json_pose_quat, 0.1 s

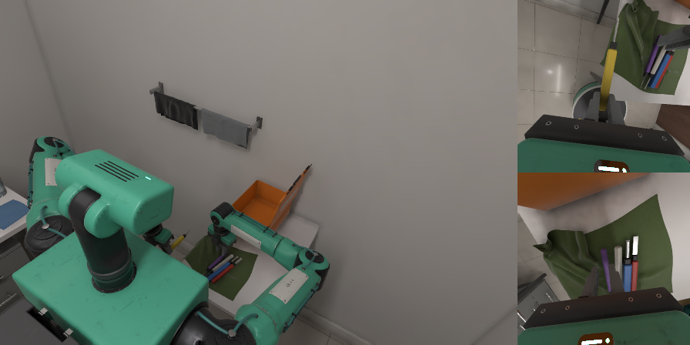R 519 57 46, 0 0 -100, -13 -99 0, 20. L 375 208 94, 19 -21 -96, 0 -98 21, 15. Base. Camera -138 -368 1063, 72 33 -61, 49 -87 10
{"right": {"position": [0.519, 0.057, 0.046], "rotation": [0.001, -0.998, 0.063, -0.002], "gripper": 0.020}, "left": {"position": [0.375, 0.208, 0.094], "rotation": [0.107, 0.990, 0.012, 0.096], "gripper": 0.015}, "base": [0.000, 0.000, 0.000]}

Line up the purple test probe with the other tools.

{"right": {"position": [0.522, 0.054, 0.038], "rotation": [0.002, -0.998, 0.063, -0.003]}, "left": {"position": [0.375, 0.207, 0.095], "gripper": 0.009}}
